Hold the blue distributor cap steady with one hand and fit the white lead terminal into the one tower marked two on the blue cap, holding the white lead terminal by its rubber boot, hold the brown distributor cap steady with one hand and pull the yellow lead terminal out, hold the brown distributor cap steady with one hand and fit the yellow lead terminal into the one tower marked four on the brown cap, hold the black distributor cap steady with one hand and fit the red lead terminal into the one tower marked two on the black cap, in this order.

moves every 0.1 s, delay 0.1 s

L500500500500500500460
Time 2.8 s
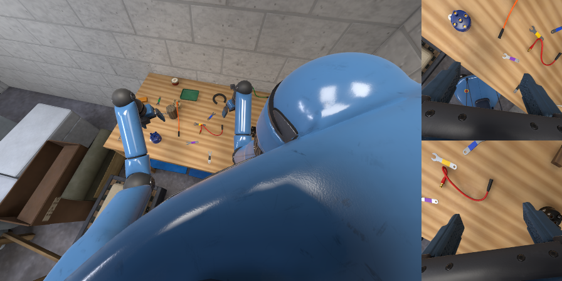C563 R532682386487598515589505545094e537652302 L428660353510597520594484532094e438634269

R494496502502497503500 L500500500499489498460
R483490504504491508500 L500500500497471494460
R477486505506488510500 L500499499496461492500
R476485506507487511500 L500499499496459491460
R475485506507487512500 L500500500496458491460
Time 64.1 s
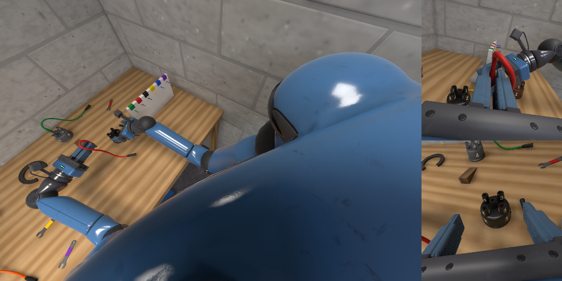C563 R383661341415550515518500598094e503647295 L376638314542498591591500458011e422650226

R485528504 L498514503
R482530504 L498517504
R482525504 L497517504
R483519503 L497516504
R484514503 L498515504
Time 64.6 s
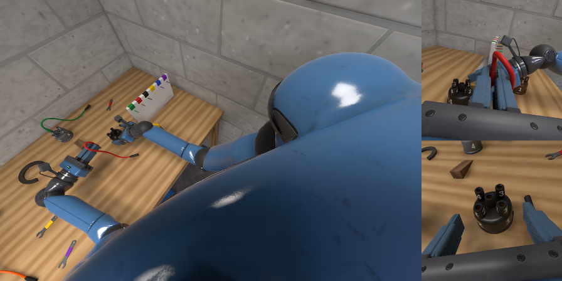C563 R376672342415550515518500598094e497644297 L375645315542497590591500458011e421649227

R484512503 L498516503
R485511503 L498515503
R491506501 L499509502
L500503501
hold
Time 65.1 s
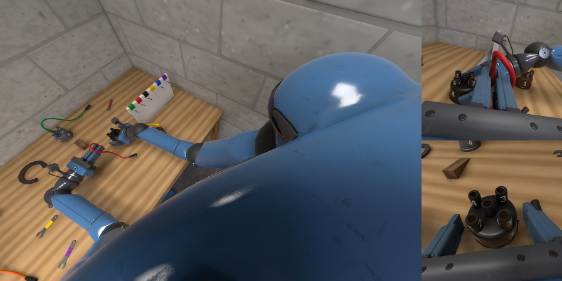C563 R368679344415550515518500598094e489639300 L374653317542497591591500458011e420649228

R501499500
hold
hold
hold
R500499500500500500461
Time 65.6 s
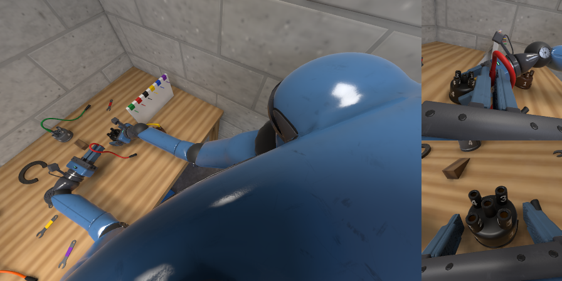C563 R368679344415550515518500598094e489639300 L374653317542498591591500458011e420649228

hold
hold
R500500500
hold
hold
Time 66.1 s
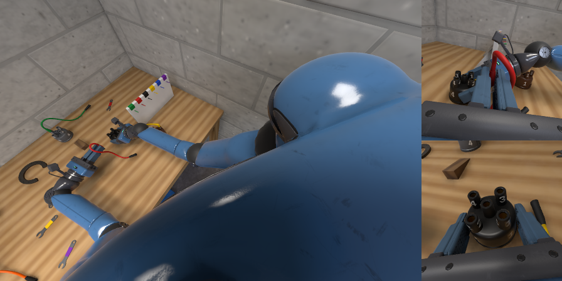C563 R368679344415550515518500598071e489639300 L373653317542498591591500458011e420649228

L500500501
R500502500 L500502511
R500505500 L500504523
R500506500 L500505530
L499505531
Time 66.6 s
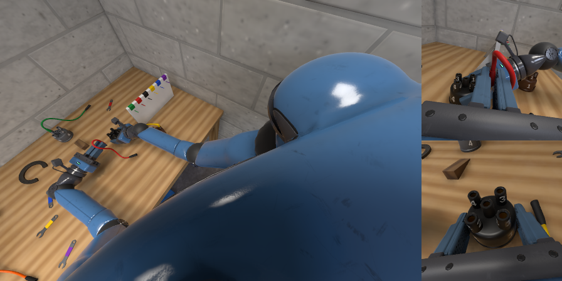C563 R367679344414549515518500598070e489638301 L373654324543497590590500457011e418647231

L499506530
L499506527
L499506521
L499506515
L499505509
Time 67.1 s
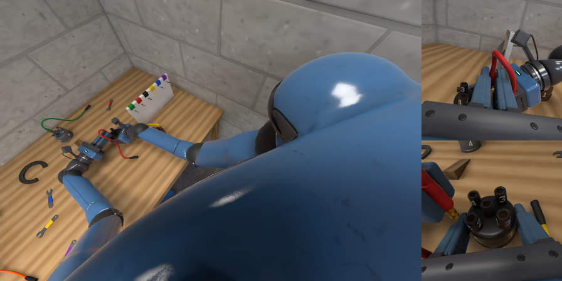C563 R367679344414549515518500598070e489638301 L373657338543497590591500457011e412643239

hold
hold
hold
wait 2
L498501501
hold
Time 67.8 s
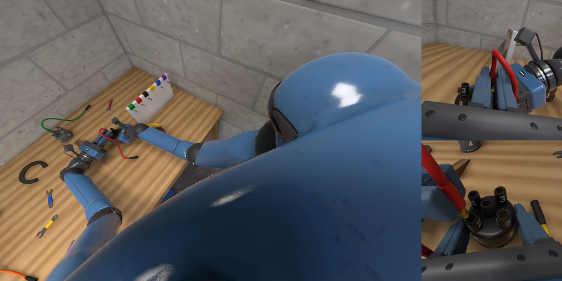C563 R367679344414549515518500598070e489638301 L373658339542498591591500458011e411642240

L498501501
hold
hold
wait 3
L500502501
L500503501
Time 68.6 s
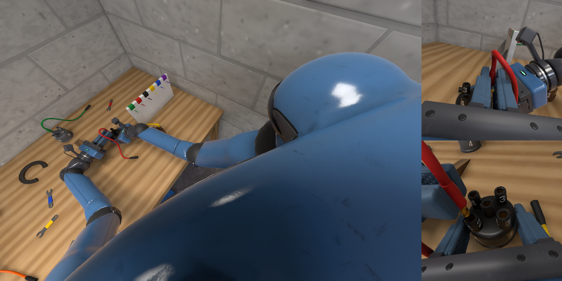C563 R367679344414549515518500598070e489638301 L373658339542498591591500458011e411642241

L500503501
L500503502
L500505501
L499507501
L499508501
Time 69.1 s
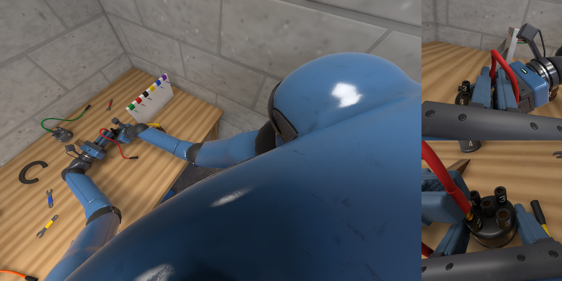C563 R367679344414549515518500598070e489638301 L373660340542498591591500458011e411641241

L499508500
L500507500499500500500
hold
hold
L500508500
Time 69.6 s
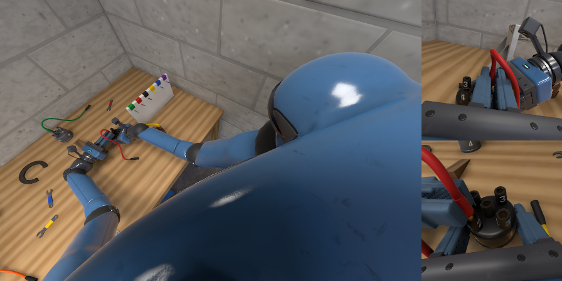C563 R367679344414549516518500598070e489638301 L373662340542497591591500458011e410641242

L500513500
L500515500
L500516499
L500516500
L500512500
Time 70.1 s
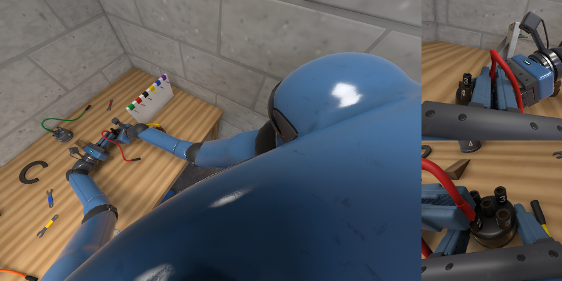C563 R367679345414549516518500598070e488638301 L372664340543496590591501457011e408639243

L500506500
L500500500
L500497500
L500495500
L500494499
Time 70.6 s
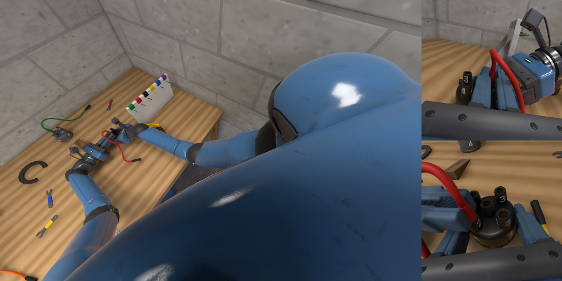C563 R368678344414549515518500598070e489639300 L373664339542498591591500458011e410640242

L500495499
R501504500 L500497499501501500500
R501502500 L500498499
L500499499
hold
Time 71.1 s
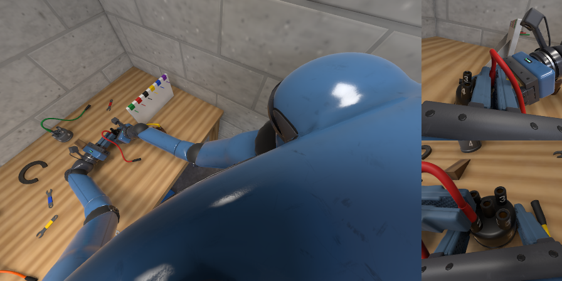C563 R368678344414549515518500598070e489639300 L373664339542499591591500458011e410640242

hold
L500499500500500500510
hold
hold
hold
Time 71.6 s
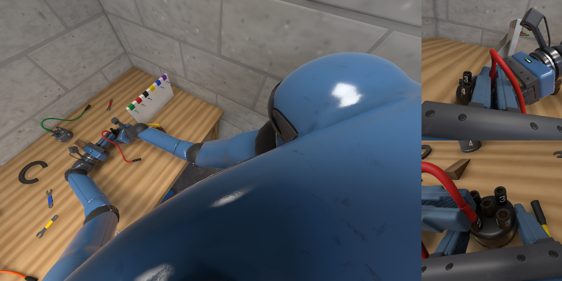C563 R368678344415550515518500598070e489638300 L373664339543499590590500457011e410640242

hold
hold
L496499492
L488495479
L478493473
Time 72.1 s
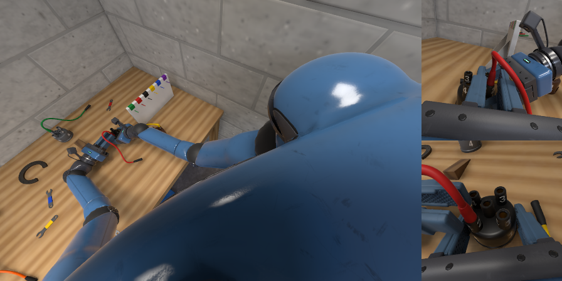C563 R368679344414549515518500598070e489639300 L371663337543498590590500457021e409640241

L470493476
L474494484
L487497494
hold
hold
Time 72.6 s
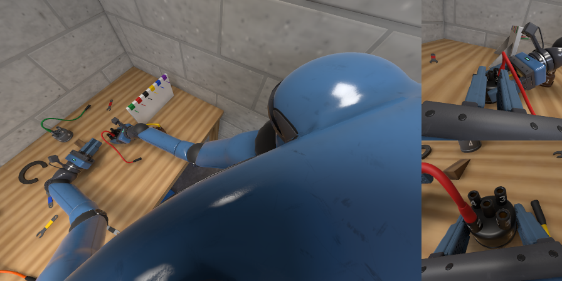C563 R368679344414549515518500598070e489639300 L361661328543498590590500457021e403637238

hold
hold
hold
L501500500
hold
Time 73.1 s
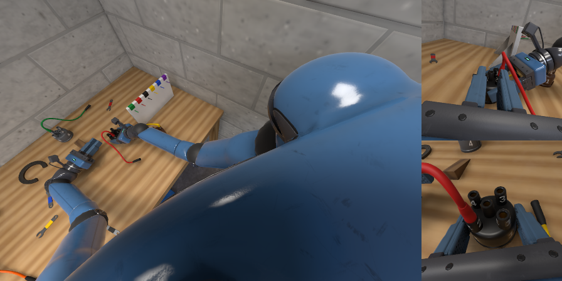C563 R368679344414549515518500598070e489639300 L361661328543498590590500457021e403637238

hold
L500500500
hold
R500501500500500499514
hold
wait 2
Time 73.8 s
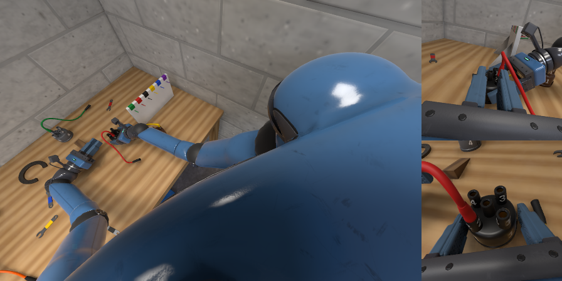C563 R368679344415550515518500598078e489639300 L361661328543498590590500457021e403638238

R502498500 L500497499
R515493498 L496481496
R528487495 L492465493
R533484493 L494455492
R533483493 L497455494
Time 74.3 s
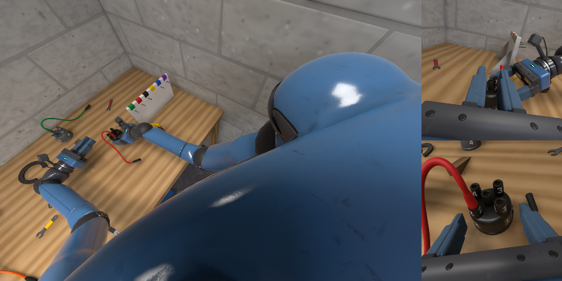C563 R374676343415550515518500598084e496643298 L359653326542499591591500458021e404639237

R532480493 L499472497
R529476493 L500491499
R522468493
R516461494
R512457495
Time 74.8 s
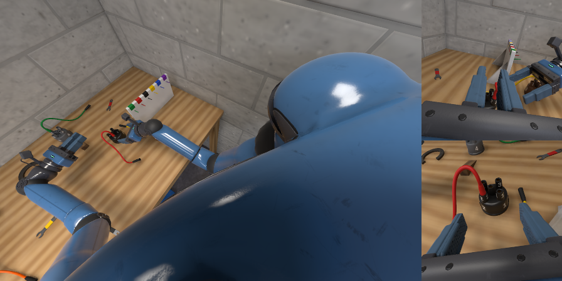C563 R391661339415550516518500598084e509650292 L358641325543499590590500457021e405639235

R509459495 L500499500
R505474497
R502491499
hold
hold
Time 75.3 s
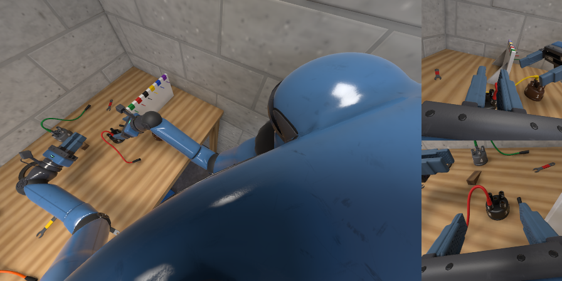C563 R394648337415550516518500598084e509650293 L358641325543498590590500457021e404639236

hold
hold
hold
hold
hold
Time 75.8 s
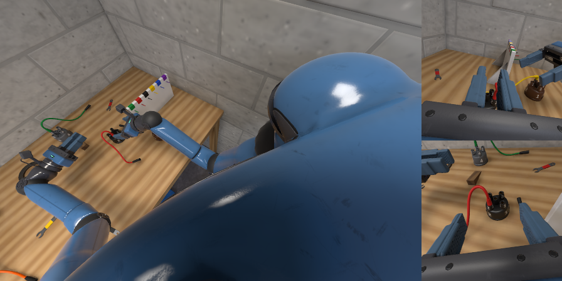C563 R394648337415550515518500598084e509649293 L358641325543498590590500457021e405639236

hold
hold
hold
hold
hold
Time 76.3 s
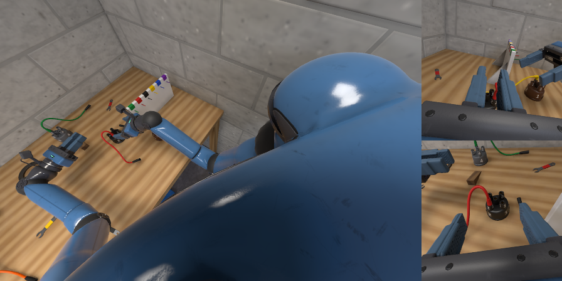C563 R394648337415550515518500598084e509649293 L358641325543498590590500457021e405639236

done
